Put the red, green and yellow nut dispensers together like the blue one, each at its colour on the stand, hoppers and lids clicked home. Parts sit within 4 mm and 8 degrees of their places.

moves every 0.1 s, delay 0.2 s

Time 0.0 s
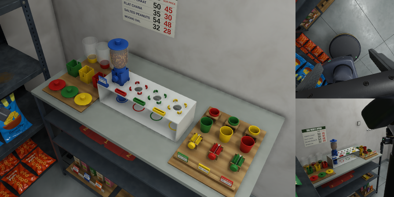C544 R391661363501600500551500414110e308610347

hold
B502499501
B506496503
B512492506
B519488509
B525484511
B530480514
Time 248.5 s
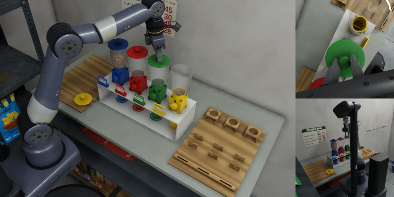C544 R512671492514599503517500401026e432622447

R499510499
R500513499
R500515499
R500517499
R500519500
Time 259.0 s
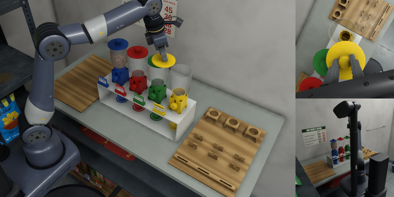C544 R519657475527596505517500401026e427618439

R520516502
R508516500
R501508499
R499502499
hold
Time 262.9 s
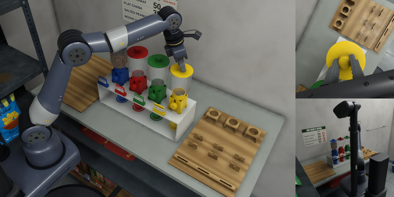C544 R535671476529596506517501401026e440625442

R499501499499500502540
R499501499499500502540
R499500499499500501540
R499499499500500500540
R499499500500500500535
hold
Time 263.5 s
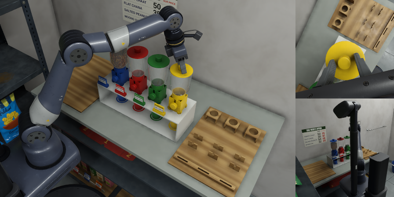C544 R535671476527596504517500401049e441626443

hold
hold
hold
hold
R499495499
R499488498
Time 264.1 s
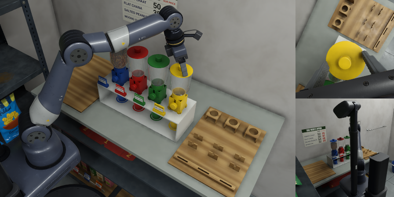C544 R535671476527596504517500401080e441626443

R495480492
R488475483501500499500
R480474472
R473476462501500499500
R471482459
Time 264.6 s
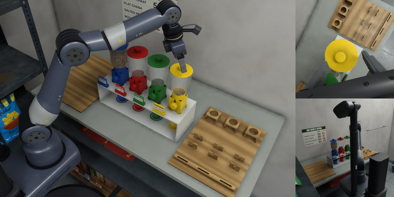C544 R532662472528596505517500401080e439624441

R471485460
R476490467
R483494476
R490497486
R496498494
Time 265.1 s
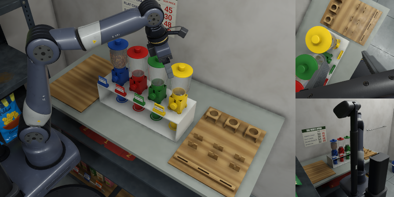C544 R518654452529596506517501401080e421614431

hold
R500500500
hold
hold
hold
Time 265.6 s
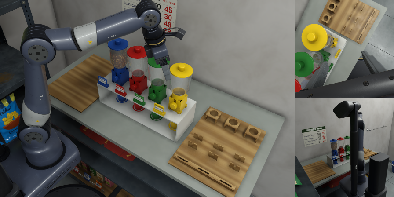C544 R516654450529596506517501401080e418613429

hold
hold
hold
hold
hold
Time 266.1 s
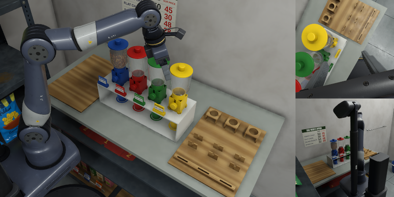C544 R516654450529596506517501401080e418613429

hold
hold
hold
hold
hold
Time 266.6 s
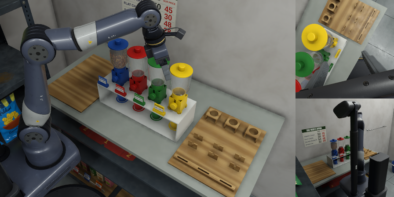C544 R516654450529596506517501401080e418613429

done
